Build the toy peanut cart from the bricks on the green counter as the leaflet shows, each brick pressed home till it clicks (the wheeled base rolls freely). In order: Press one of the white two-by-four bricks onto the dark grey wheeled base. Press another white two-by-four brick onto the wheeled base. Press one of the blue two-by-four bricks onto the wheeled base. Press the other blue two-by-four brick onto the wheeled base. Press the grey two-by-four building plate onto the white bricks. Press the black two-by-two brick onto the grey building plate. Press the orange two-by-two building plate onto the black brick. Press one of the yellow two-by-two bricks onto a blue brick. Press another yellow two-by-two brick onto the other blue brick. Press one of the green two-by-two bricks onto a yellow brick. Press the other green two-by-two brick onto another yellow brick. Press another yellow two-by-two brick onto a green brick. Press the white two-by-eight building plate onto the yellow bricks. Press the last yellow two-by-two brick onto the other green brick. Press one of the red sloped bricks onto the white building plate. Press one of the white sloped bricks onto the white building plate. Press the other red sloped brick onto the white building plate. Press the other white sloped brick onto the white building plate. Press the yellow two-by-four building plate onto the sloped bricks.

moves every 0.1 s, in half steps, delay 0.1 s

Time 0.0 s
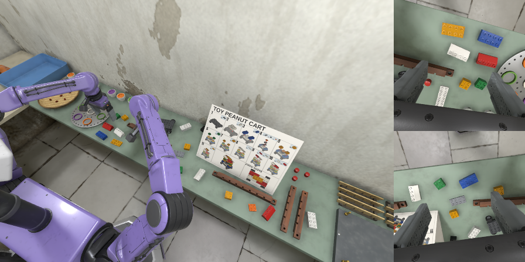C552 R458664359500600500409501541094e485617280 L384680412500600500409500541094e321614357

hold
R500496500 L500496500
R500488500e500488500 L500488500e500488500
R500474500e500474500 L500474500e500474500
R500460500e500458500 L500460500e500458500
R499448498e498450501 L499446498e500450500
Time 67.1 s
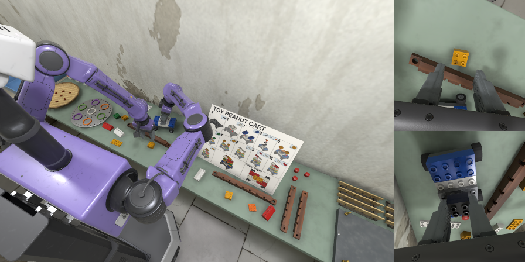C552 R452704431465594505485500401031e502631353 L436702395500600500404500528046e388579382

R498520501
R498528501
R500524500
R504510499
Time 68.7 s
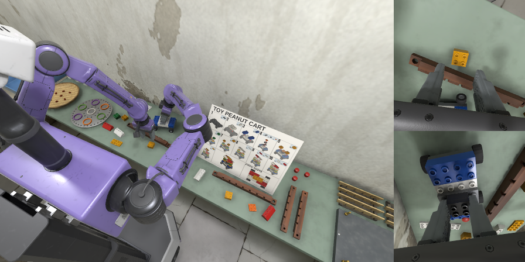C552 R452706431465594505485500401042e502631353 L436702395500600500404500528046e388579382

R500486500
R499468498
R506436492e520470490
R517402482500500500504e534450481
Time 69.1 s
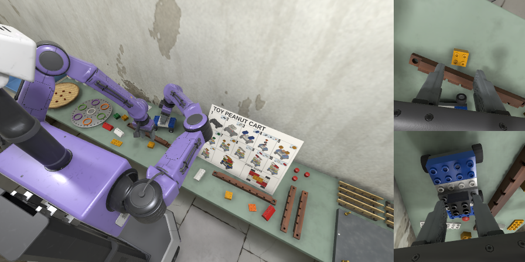C552 R452704431465594505485500401042e502630353 L436702395500600500404500528046e388579382

R540388460e559438460
R565394433e582434434
R585422406e598450412
R600448392e601464394
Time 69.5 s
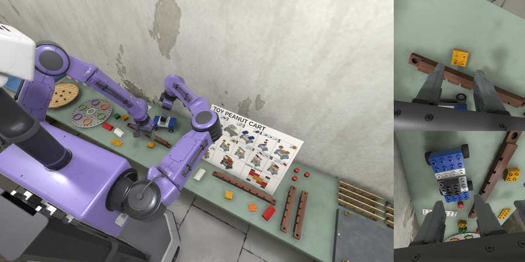C552 R458687425466594506485501401046e511620347 L436702395500600500404500528046e388579382

R606472384e595480384
R608488384e586496376
R607496382e574504371
R609502381e562512367
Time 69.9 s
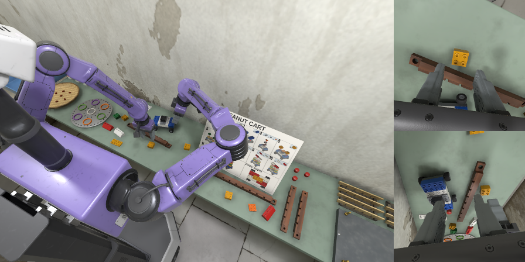C552 R476679406465594507484501401046e528615326 L436702395500600500404500528046e388579382

R610502379e550518362
R608502379e539524358
R611502381497498497500e525526360
R611502381496498493500e512532366
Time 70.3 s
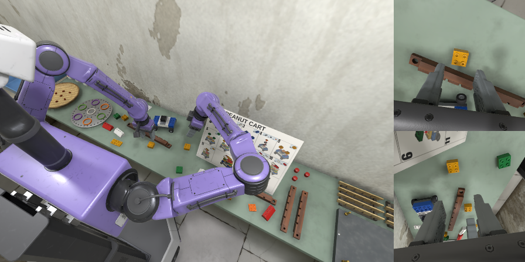C552 R495679385465594506485501401046e538618301 L436702395500600500404500528046e388579382

R612502383496496489500
R611504381496496487500
R613504382497494484500
R613504382496494482500
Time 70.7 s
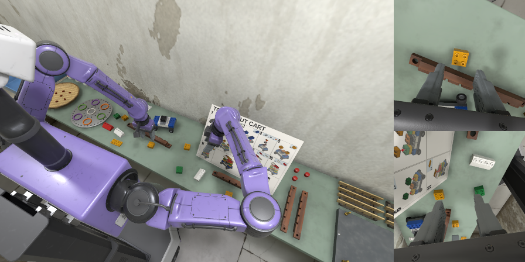C552 R514679364470595505486501401046e539624277 L436702395500600500404500528046e388579382

R615502381496494480500
R615504381496494480500
R615506381496494480500
R615512381496496480500
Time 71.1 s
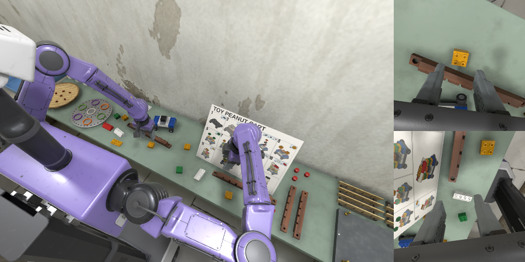C552 R534680343481598503489501401046e533633258 L436702395500600500404500528046e388579382

R612528384496496480500
R607548388496496480500
R591578404496496482500
R572602424497496484500
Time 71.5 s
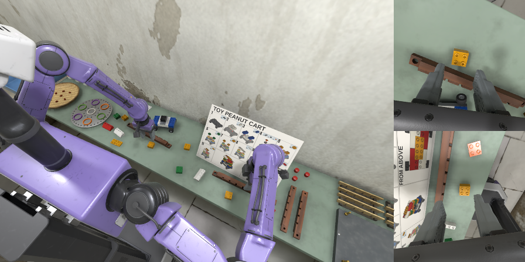C552 R554684322492600502492501400046e524640245 L436702395500600500404500528046e388579382

R547604451498496488500
R526586475
R512556490498498494500
hold
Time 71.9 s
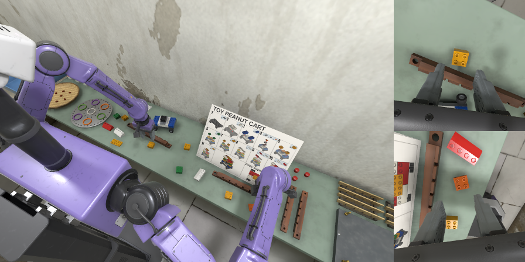C552 R563700312498600501494500400046e519646241 L436702395500600500404500528046e388579382

R501510497
hold
hold
R500504500 L500504500
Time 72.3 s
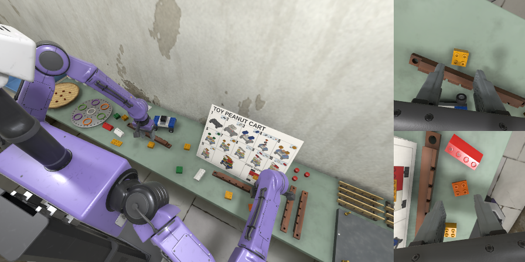C552 R564704311500600500495500400046e518647241 L436702395500600500404500528046e388579382

R499520498500498500500 L499520498
R501540496500494500500 L497542499
R501556496 L497556499
R501560497500496500500 L500560500500502500500
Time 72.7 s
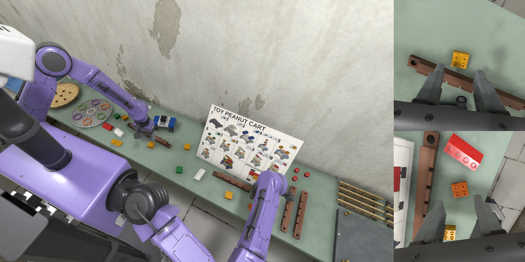C552 R564707311500600500496500400046e518648241 L436705394500600500404500528046e390581382

R500558500 L500558500
R500552500502498499500 L500552500
R498544501 L498546501
R498538501e499510503 L500538500
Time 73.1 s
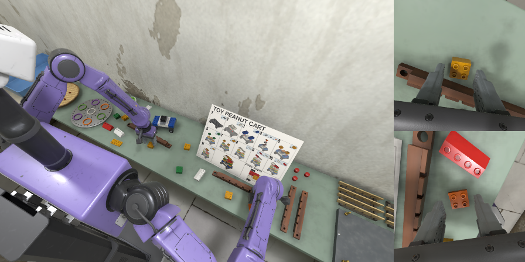C552 R564718311500600500498500400046e519648242 L436716394500600500404500529046e396588384

R500524500e499512504 L500524500
Re498506501 L500512500
hold
hold
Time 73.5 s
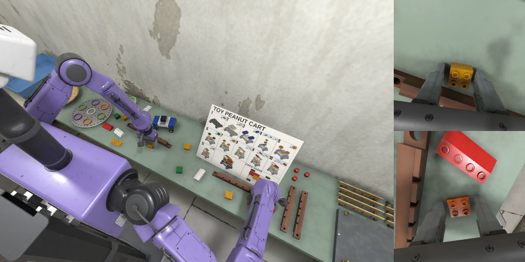C552 R564723311500600500498500400046e519650242 L436721394500600500404500529046e399591385

hold
R498500501500500500460 L500498500500500500460
R498500501500500500460 L500498500500500500460
R500500500500500500469 L500500500500500500461
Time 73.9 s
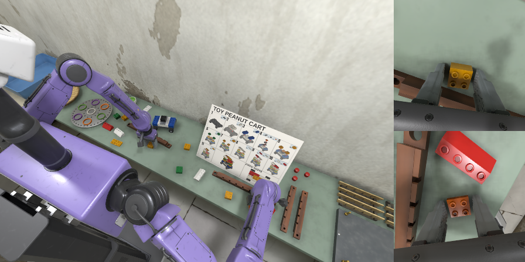C552 R564723311500600500498500400031e519650242 L436721394500600500404500529039e399591385

hold
R500496500 L500498500
R500482500 L500480500
R498458501 L500458500
R497420503 L496418501500506500500
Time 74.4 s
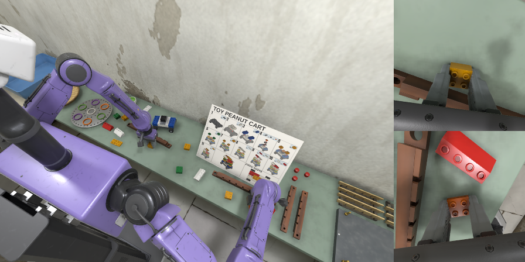C552 R564722311500600500498500400031e518650242 L436720394500600500404500529031e399591384

R488388510e500484494 L490388503500518500500
R466378532498502501500e511478503 L473372513500538500500
R441388559 L452378526498558501500
R416416586498502501500 L425402541498574501500e354462530
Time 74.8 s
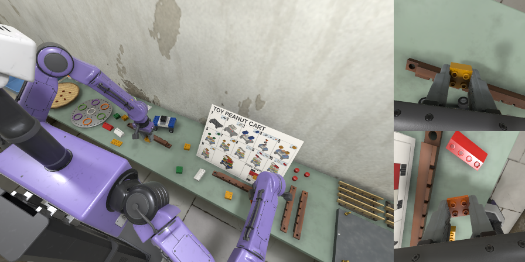C552 R562705313500600501498501400031e518647241 L435703395501600501408500538031e387579383

R401444603 L404430554499586503500e346484539
R391470612501502502500 L389458561501592502500e347506540
R390486615501504502500 L384478564501596502500e350524535
R389494613501504502500 L380492566501594502500e352538528
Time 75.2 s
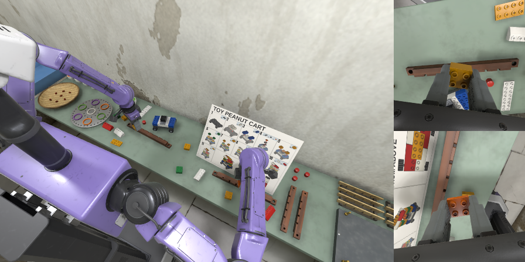C552 R547693330501600500497500400031e526640248 L420689404501600500437501577031e361575389

R389498613501504502500 L378504566501592502500e355550519
R387498614501504502500 L376514565501584502500e362558508
R388498616 L382522563501574502500e379562501
R388498616501504502500 L406528549501556502500
